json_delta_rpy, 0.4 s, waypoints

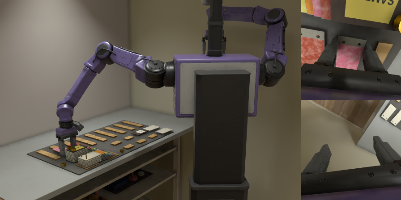R 483 -75 461, 0 0 -100, 0 100 0, 94. L 204 674 25, 0 0 -100, -75 66 0, 55. Base. Camera -1448 280 678, 97 -1 -24, -1 -100 -1

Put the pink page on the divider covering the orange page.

{"right": {"position": {"x": 0.0, "y": 0.2, "z": 0.0}}, "left": {"position": {"x": -9.0, "y": -7.1, "z": 51.9}, "rotation": {"roll": 0.0, "pitch": 0.0, "yaw": -6.1}, "grip": 0.50}}
